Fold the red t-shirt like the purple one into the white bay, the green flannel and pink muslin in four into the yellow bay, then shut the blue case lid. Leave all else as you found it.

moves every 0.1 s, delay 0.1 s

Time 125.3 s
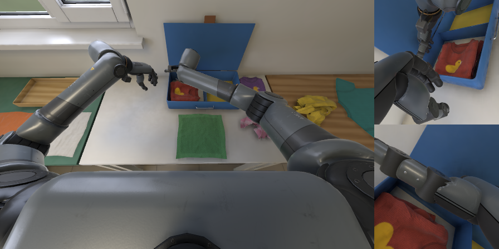C563 R499633399500600500501500600072t625518541i529606623m506607625r482603621e562581309 L455612364501600500431501428030t517477624i526430625m506430624r485429621e389581274 E500563

R501501500r500503500
R500505500
R500510500
R500515500
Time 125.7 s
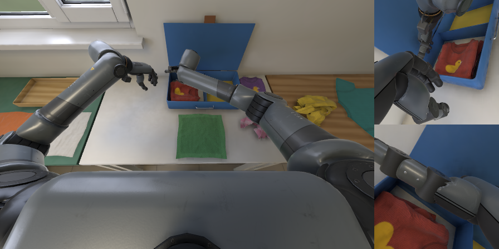C563 R499635400500600500501500600072t625518541i529606623m506607625r482607621e562581309 L455612364501600500431501428030t517477624i526430625m506430624r485429621e389581274 E500563

R500519500
R500520500
R500519501m500504499
R500514501m500505499
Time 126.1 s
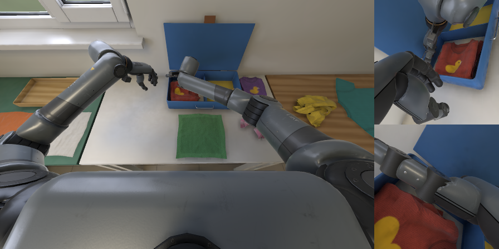C563 R499643400500600500501500600071t625518541i529606623m506605625r482607621e560584308 L455612364501600500431501428030t517477624i526430625m506430624r485429621e389581274 E500563

R500512500m500507498
R500510500m500508497
R500508501m500508497
R500507502
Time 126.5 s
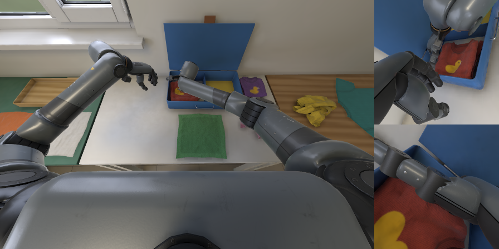C563 R499647399500600501501499600072t625518541i529606623m506607624r482607621e558585307 L455612364501600500431501428030t517477624i526430625m506430624r485429621e389581275 E500563

R501507502
R501505502m500506499
R501503502m500504500
Rm500502501
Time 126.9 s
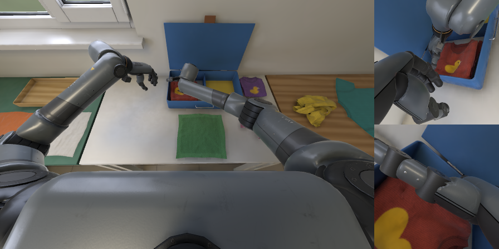C563 R499649400500600501501499600073t625518541i529606623m506609624r482607621e557586306 L455612364501600500431501428030t517477624i526430625m506430624r485429621e389581274 E500563

Rm500500501
Rm500498501
Rm500497501
Rm500496500
